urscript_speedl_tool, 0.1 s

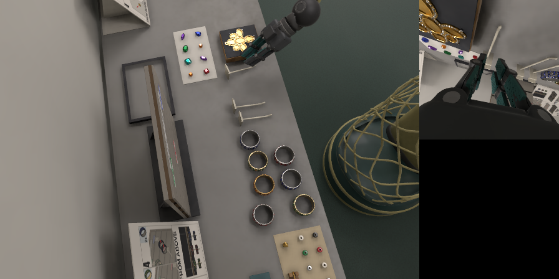R 98 981 655, -72 64 -26, 35 0 -94, 22. Base. Camera 1063, -4 94 34, 100 4 0

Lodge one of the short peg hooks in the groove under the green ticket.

speedl(in_tool([0.057, -0.010, 0.096, 0.07, -0.59, -0.02]), a=5)
rq_move(204)
set_base([0.000, 0.000, 0.00])
